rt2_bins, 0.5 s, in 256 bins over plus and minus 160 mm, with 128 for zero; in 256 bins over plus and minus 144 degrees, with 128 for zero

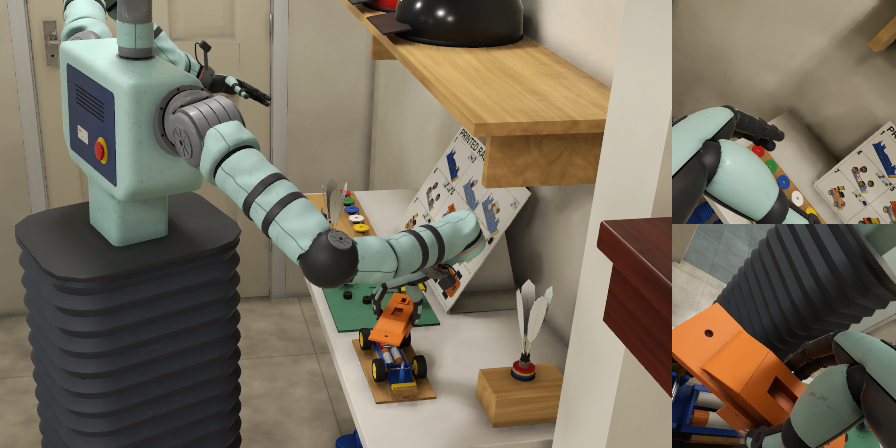R 309 -418 903, 0 0 -100, -59 80 0, 51, tips 13 9 105, 18 72 105, 3 72 105. L 428 297 1106, 35 -90 -26, -84 -42 34, 81, tips 13 10 103, 18 -89 104, 3 -89 105. Base. Camera -619 -1516 1747, 53 74 -42, 82 -57 3

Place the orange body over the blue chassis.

0 122 125 121 128 128 151 141 129 128 128 128 128 128 128 128 128 128 128 128 128 128 128 0 128 128 128 128 128 128 128 128 128 128 128 128
